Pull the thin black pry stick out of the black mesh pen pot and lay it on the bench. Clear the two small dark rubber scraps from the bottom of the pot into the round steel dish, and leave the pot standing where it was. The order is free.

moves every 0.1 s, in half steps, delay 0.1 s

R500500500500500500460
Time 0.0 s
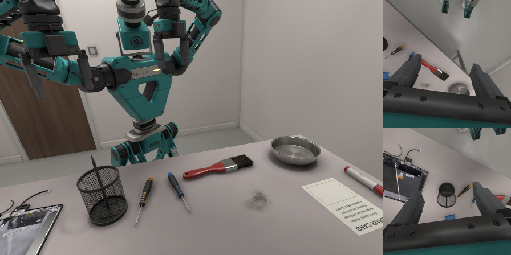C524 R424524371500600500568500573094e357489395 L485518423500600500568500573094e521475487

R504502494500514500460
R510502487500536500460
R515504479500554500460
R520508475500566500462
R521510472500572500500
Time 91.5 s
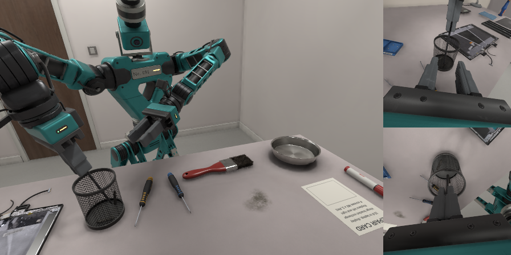C524 R441558338513597520417500556005e381494377 L460558365447534422417500556036e526512466

R503502507503500497500 L472514468500492500500
R503500507 L473512466500492500500
R505500507 L476512469500492500500
R505498507 L479510476500494500500
R502498506 L485506484500496500500
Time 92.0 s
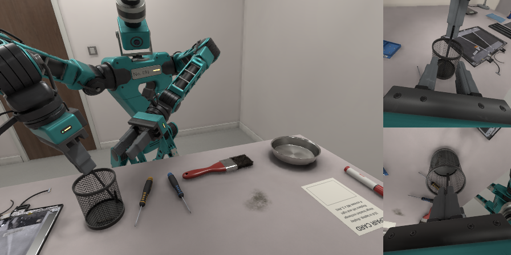C524 R442558340514597521417500556005e380494378 L453562357453534419413500550036e513511458

R502500506 L493506492
R502500506 L499502496500498500500
R502498506502500499500
hold
hold
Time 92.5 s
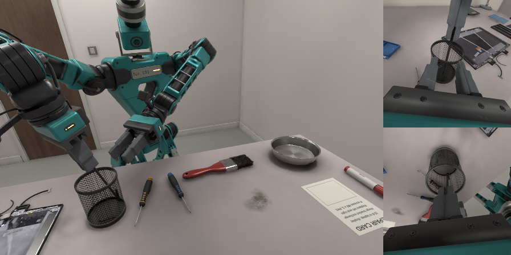C524 R443558342515597522417500556005e380493378 L452562356454534418413500549036e511511457

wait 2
R501496502
R501492504
R503488503
R503488503
R501488502502500499500
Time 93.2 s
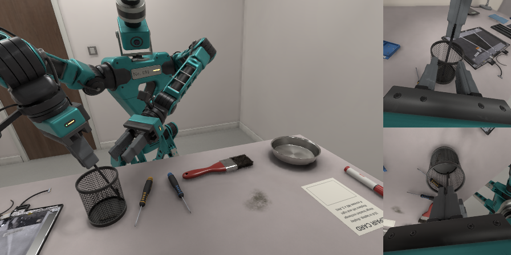C524 R443555342515597522417500556005e380492378 L452562356454534418413500549036e511511457

R501486502
R501486502
R501488504502500499500
R501488504
R501488504
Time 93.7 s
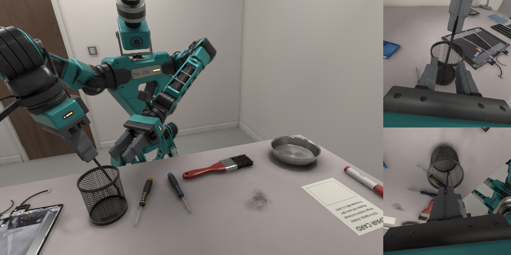C524 R444552343515596523417500556005e380492379 L452562356454534418413500549036e511511457

R501488504
R501488504502500499500
R503488501
R503488501
R501486504501500497500
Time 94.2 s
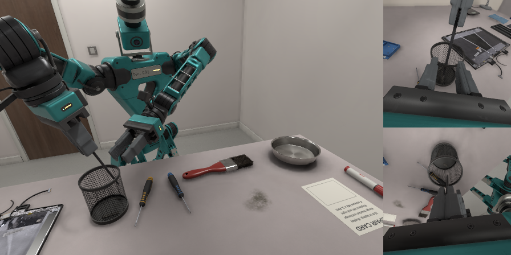C524 R444549344515596524417500556005e381490379 L452562356454534418413500549036e511511457

R501486504
R501488502
R503488501
R501488504502500499500e499502498
R501488504e499504498
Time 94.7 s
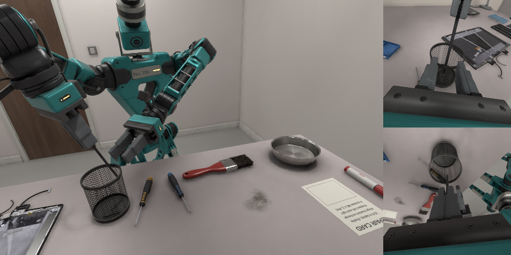C524 R445545344517595525417500556005e380490380 L452562356454534418413500549036e511511457

R501490502
R501488502
R501486504502500499500
R501488504
R503488501
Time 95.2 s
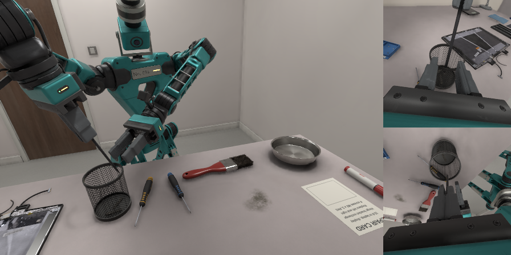C524 R445542345517595526417500556005e380489380 L452562356454534418413500549036e511511457

R503488501502500499500
R501488504
R501488504
R501488504
R501488502502498499500
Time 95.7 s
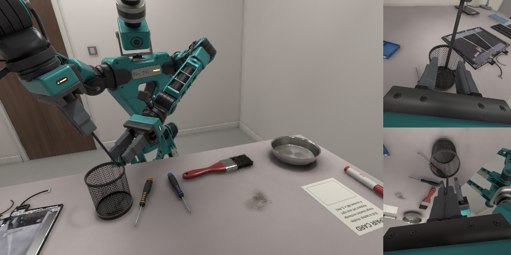C524 R445538346518595526417500556005e381488381 L452562356454534418413500549036e511511457

R501490502 L500500500500500500497
R501494502 L500500500500500500496
R501494504
L500500500500500500497
hold
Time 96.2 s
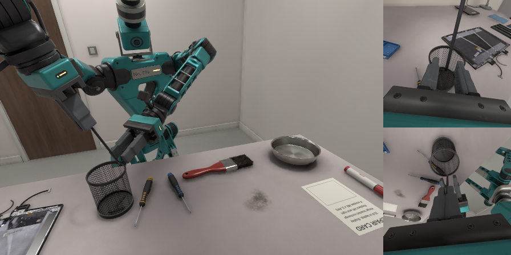C524 R446536346518595527417500555005e381488381 L452562356454534418413500549029e511511457

L500500500500500500497
hold
L500500500500500500497
hold
L500500500500500500497
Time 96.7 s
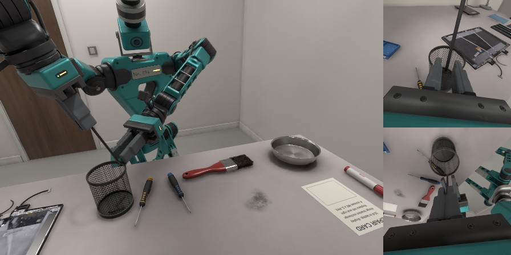C524 R446536346518595527417500555005e381488381 L452562356454534418413500549023e511511457

hold
L500500500500500500497
hold
L500500500500500500497
hold
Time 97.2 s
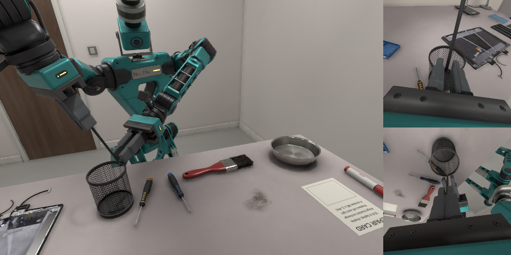C524 R446536346518595527417500555005e381488381 L452562356454534418413500549014e511511457

L500500500500500500497
hold
L500500500500500500497
hold
L500500500500500500521
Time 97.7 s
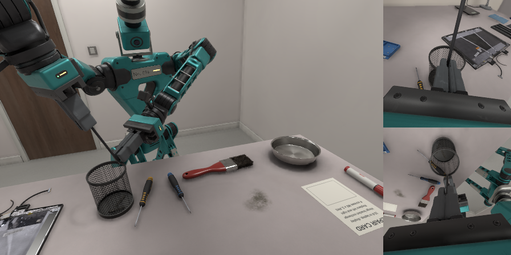C524 R446536346518595527417500555005e381488381 L452562356454534418413500549006e511511457

hold
hold
hold
hold
hold
hold
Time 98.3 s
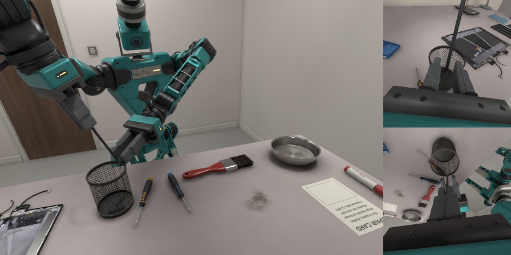C524 R446536346518595527417500555005e381488381 L452562356454534418413500549027e511511457

hold
R499506496491500506500
R496516491479500513500
R494542490473500518500
R493568488471502518500
R492578486476500516500
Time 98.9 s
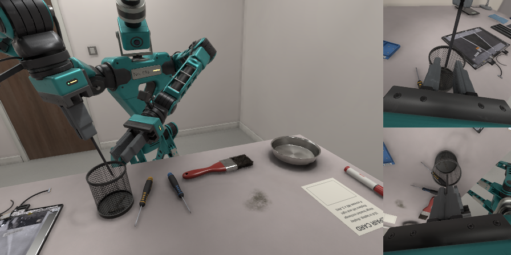C524 R444545344506599509417500556005e382485383 L452562356454534418413500549027e511511457

R494570485481500512500e508506493
R496540491490500506500e504506494
R499512498496500501500e499502498
hold
hold
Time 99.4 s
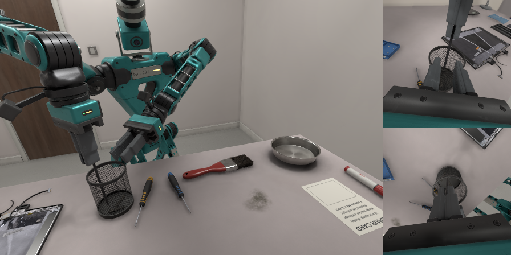C524 R444555342500600500417500555005e383486382 L452562356454534418413500549027e511511457

R499506496493500505500
R497510493488500507500
R496508491
R493504488496500501500
R491502482
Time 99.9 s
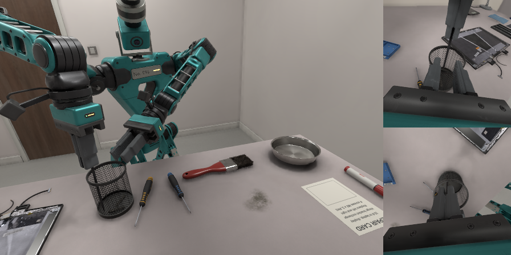C524 R442557340497600494417501555005e384485382 L452562356454534418413500549027e511511457

R489500478
R487500477
R487500477
R487500477
R487500477
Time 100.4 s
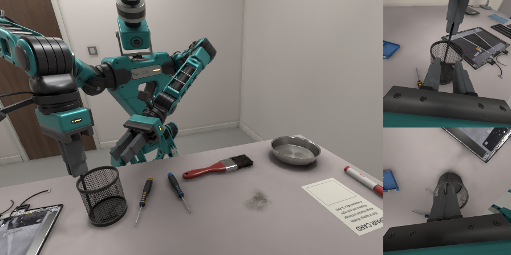C524 R439557334497600494417501555005e383487381 L452562356454534418413500549027e511511457

R487500477
R487500477
R487500477
R490498480500500500500
R508496499504500499500
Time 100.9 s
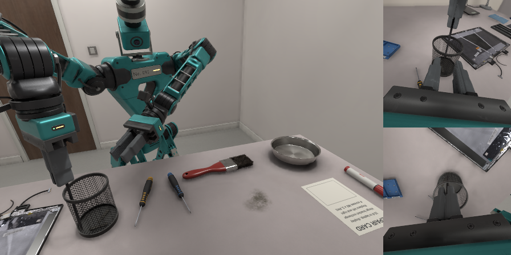C524 R436557328497600494417501555005e384488380 L452562356454534418413500549027e511511457

R525494518507500497500
R533496523507500495500 L500500500
R532500521507500495500
R520500511
R506500504502500499500
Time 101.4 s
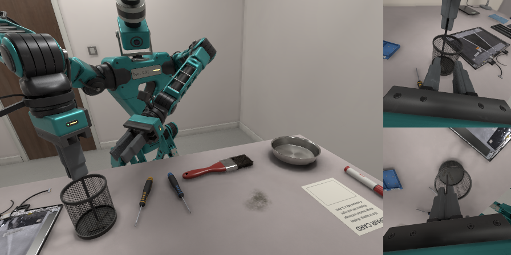C524 R443556332500600500417500555005e387487379 L452562356454534418413500549027e511511457

hold
hold
R501500502499488498500
R501502504500476496500
R502508506500474496500
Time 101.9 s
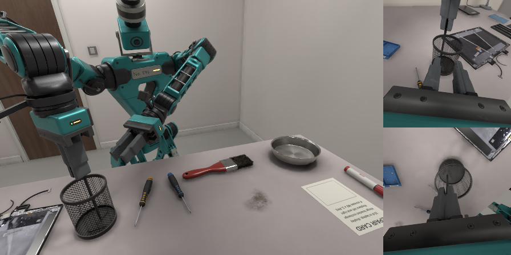C524 R443556333502600500412501548005e386488379 L452562356454534418413500549027e511511457

R502512506499476498500
R499510503500484500500
hold
R494502502501498502500
R493500503499496503500
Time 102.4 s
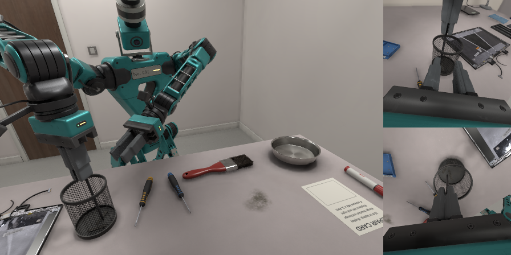C524 R442558334502600500407501536005e385489379 L452562356454534418413500549027e511511457

R494500502499496503500
R498500501
R502494499
R501490497502500499500
R492492486504500499500
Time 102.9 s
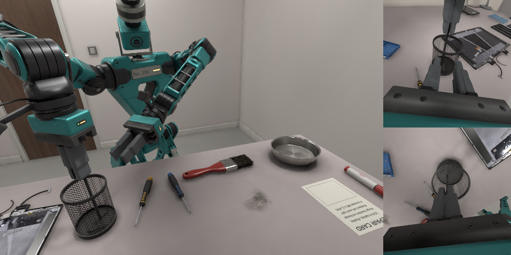C524 R442557334501600500406501534005e385489379 L452562356454534418413500549027e511511457

R483498474507500497500
R482504473509500496500
R484506476510500498500
R490504487506500500500
hold
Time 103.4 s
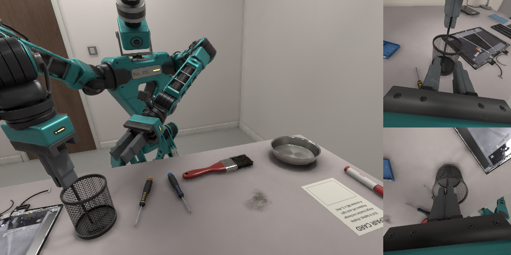C524 R438558328503600508406500534005e386492377 L452562356454534418413500549027e511511457

hold
R500504504500508500500e491506499
R499508507500516500500
R500506511500512500500
R504500511
